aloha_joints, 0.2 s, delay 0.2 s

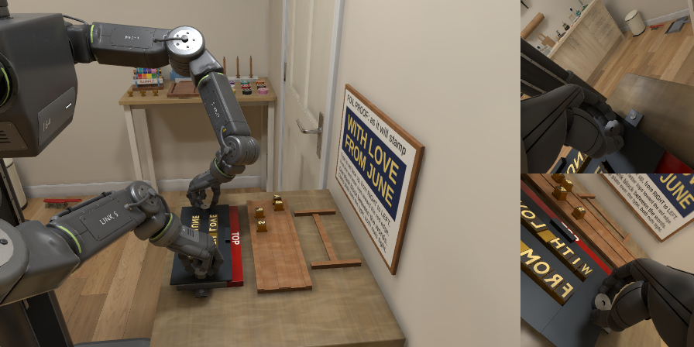R joints 49 62 -92 129 10 -65 84, 403 -191 34, 3 0 -100, 100 8 3, 22, tips 15 21 105, 21 55 105, 5 57 105, -9 36 47, -18 35 43. L joints 90 1 -133 73 -48 80 33, 406 49 37, -3 2 -100, 93 -37 -4, 22, tips 14 -22 104, 21 -56 105, 6 -58 105, -9 -36 47, -18 -35 43. Torso joints 856. Base. Camera 462 -766 555, 9 88 -47, 99 -11 0
[1.569, 0.014, -2.325, 1.269, -0.840, 1.404, 0.569, 0.27, 0.014, -0.022, 0.104, 0.021, -0.056, 0.105, 0.006, -0.058, 0.105, -0.009, -0.036, 0.047, -0.018, -0.035, 0.043, 0.859, 1.085, -1.598, 2.259, 0.172, -1.129, 1.459, 0.27, 0.015, 0.021, 0.105, 0.021, 0.055, 0.105, 0.005, 0.057, 0.105, -0.009, 0.036, 0.047, -0.018, 0.035, 0.043, 0.856, 0.000, 0.000, 0.000]

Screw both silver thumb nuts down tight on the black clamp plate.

[1.554, 0.284, -2.247, 1.412, -0.667, 1.076, 1.100, 0.36, 0.013, -0.019, 0.104, 0.021, -0.060, 0.105, 0.006, -0.060, 0.105, -0.009, -0.036, 0.047, -0.018, -0.034, 0.043, 1.133, 1.196, -1.818, 2.132, 0.677, -0.500, 0.554, 0.39, 0.013, 0.016, 0.104, 0.020, 0.061, 0.106, 0.006, 0.060, 0.105, -0.009, 0.034, 0.052, -0.018, 0.034, 0.046, 0.856, 0.000, 0.000, 0.000]
